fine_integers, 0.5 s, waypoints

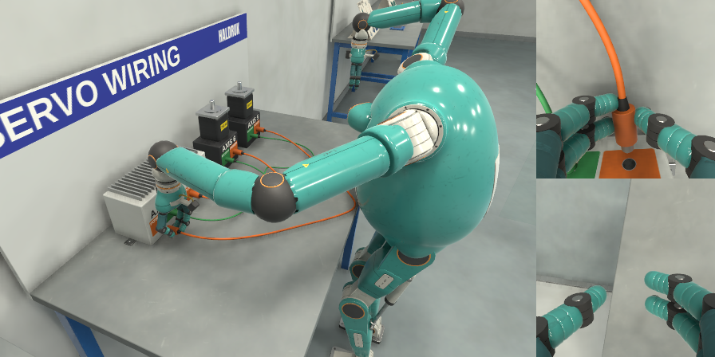R 269 -470 194, 0 0 -100, -23 97 0, 32, tips 0 -25 146, 12 24 147, -12 24 146. L 531 439 52, 7 -1 -100, 12 99 0, 12, tips 0 15 145, 12 -14 146, -12 -15 147. Base. Camera 20 980 699, 33 -75 -57, -92 -40 0
26922,-46977,19388,3557,-31204,-58,3167,0,-2488,14583,1151,2384,14699,-1151,2393,14647,53090,43917,5180,1870,30642,-123,1190,0,1470,14517,1151,-1351,14593,-1151,-1509,14728,0,0,0

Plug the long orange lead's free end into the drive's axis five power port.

26928,-46976,19380,3558,-31202,-62,3162,0,-2485,14589,1151,2375,14704,-1151,2447,14675,54391,43868,5248,2146,30777,-167,0,0,-80,13878,1152,-348,14191,-1151,-18,14205,2,1,0
